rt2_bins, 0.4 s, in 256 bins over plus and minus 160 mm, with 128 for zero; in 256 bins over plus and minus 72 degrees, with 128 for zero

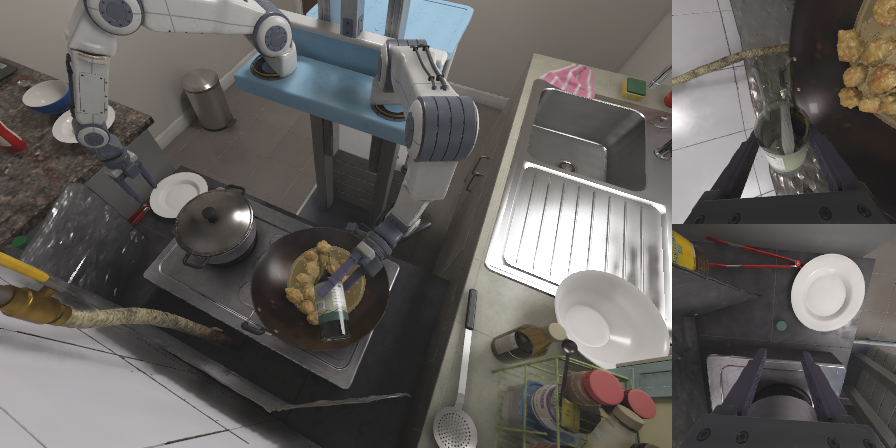R 699 -434 913, 0 0 -100, -100 0 0, 50. L 763 233 1000, 91 -34 -24, -18 19 -96, 64. Camera 945 346 1674, -45 -23 -86, -44 90 -1

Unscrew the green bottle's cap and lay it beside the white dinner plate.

0 128 128 128 128 128 128 95 128 128 130 129 126 128 83
